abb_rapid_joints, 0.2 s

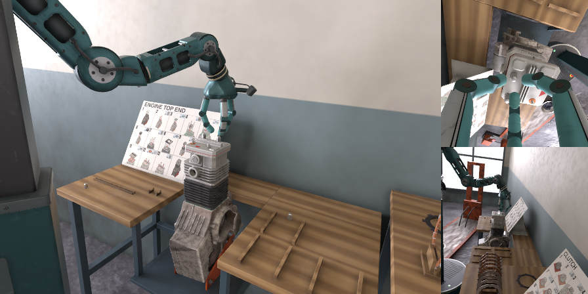R joints 85 34 77 8 -71 168, 146 -543 269, 0 -1 -100, -29 96 -1, 28, tips 0 -23 152, 19 11 152, -19 11 152. Torso joints 831. Base. Camera -575 -157 485, 83 -46 -32, -47 -88 4
MoveAbsJ [84.5,33.8,76.6,7.7,-70.7,168.5], vmax, fine, tool0;
g_MoveTo 27.8;
Set_thumb [0.0,-22.7,152.0];
Set_index [18.8,10.9,152.0];
Set_middle [-19.2,11.1,152.5];
Set_torso [831.2];
Set_base [0.0,0.0,0.0];

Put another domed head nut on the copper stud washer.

MoveAbsJ [84.4,34.5,78.1,7.6,-73.0,168.9], vmax, fine, tool0;
g_MoveTo 28.5;
Set_thumb [0.0,-23.6,152.1];
Set_index [19.9,11.5,152.2];
Set_middle [-19.3,11.1,152.4];
